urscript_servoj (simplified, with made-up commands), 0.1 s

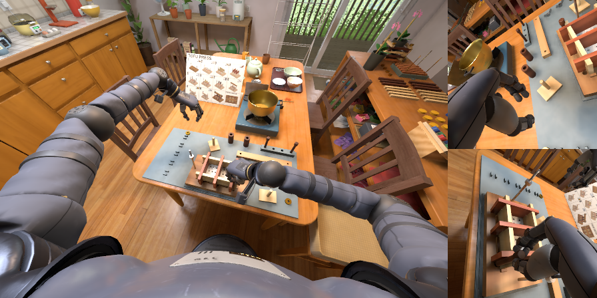R joints 40 37 -72 127 29 -67 33, 381 -16 143, 4 1 -100, 64 76 3, 8, tips 15 33 124, 25 56 125, 6 57 125, -10 43 56, -22 42 51. L joints 77 27 -81 41 117 -74 -79, 664 204 201, 0 0 -100, -9 100 1, 30, tips 15 -24 124, 24 -69 126, 7 -69 125, -10 -40 66, -22 -39 59. Torso joints 748. Base. Camera 124 6 701, 59 5 -81, 8 -100 0
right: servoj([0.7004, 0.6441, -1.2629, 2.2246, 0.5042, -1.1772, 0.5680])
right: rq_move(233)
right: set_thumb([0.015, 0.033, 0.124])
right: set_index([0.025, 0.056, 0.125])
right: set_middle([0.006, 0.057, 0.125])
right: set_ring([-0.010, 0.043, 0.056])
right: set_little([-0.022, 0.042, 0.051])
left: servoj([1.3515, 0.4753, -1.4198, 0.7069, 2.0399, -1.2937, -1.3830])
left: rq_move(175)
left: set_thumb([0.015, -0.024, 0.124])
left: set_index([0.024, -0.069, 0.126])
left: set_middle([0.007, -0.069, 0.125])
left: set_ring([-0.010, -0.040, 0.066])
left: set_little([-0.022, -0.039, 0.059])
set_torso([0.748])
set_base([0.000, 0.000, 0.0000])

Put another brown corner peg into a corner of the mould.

right: servoj([0.6915, 0.6442, -1.2669, 2.2141, 0.4950, -1.1642, 0.5647])
right: rq_move(255)
right: set_thumb([0.018, 0.059, 0.114])
right: set_index([0.021, 0.044, 0.120])
right: set_middle([0.005, 0.044, 0.119])
right: set_ring([-0.010, 0.043, 0.055])
right: set_little([-0.021, 0.042, 0.051])
left: servoj([1.3514, 0.4749, -1.4197, 0.7061, 2.0400, -1.2939, -1.3835])
left: set_index([0.024, -0.070, 0.126])
left: set_little([-0.021, -0.039, 0.059])
